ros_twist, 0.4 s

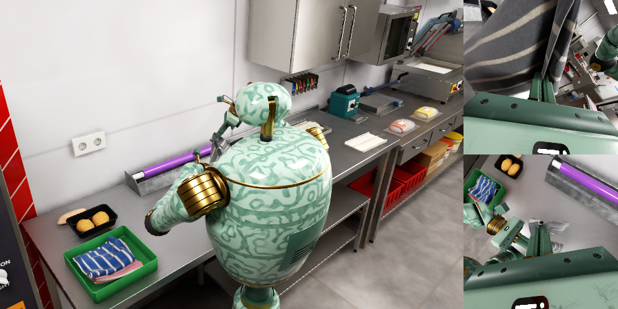R 470 -202 380, 37 41 -84, 74 -68 0, 2. L 410 -194 250, 7 -97 -25, -83 -19 53, 2. Base. Camera -669 768 1105, 64 -59 -48, -67 -75 3

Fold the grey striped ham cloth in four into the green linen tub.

right_twist: {linear: {x: 0.017, y: 0.013, z: -0.093}, angular: {x: -0.10, y: 0.11, z: -0.24}}
right_gripper: {position: 0.000}
left_twist: {linear: {x: -0.004, y: -0.007, z: -0.065}, angular: {x: -0.07, y: 0.33, z: 0.39}}
left_gripper: {position: 0.000}
cmd_vel: {linear: {x: 0.000, y: 0.000}, angular: {z: 0.000}}
